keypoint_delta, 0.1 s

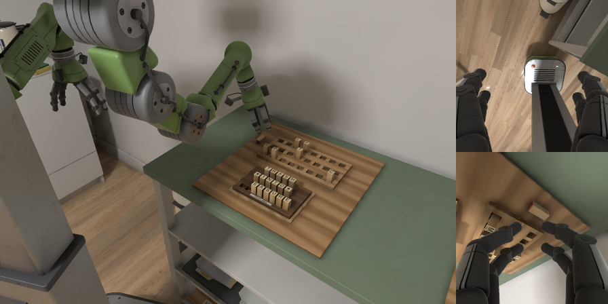R 111 579 960, 35 94 0, 1 0 100, 28, tips 19 -22 147, 18 22 147, -18 22 147, -18 -22 146. L -461 472 903, 0 100 0, 97 0 -24, 126, tips 18 74 147, 18 -74 147, -18 -74 147, -18 74 147. Base. Camera 665, -1 58 81, 100 2 0

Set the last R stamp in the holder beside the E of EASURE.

R507498499498504508482504516t500500500i500500500m500500500r500500500 L500500500 B500500500
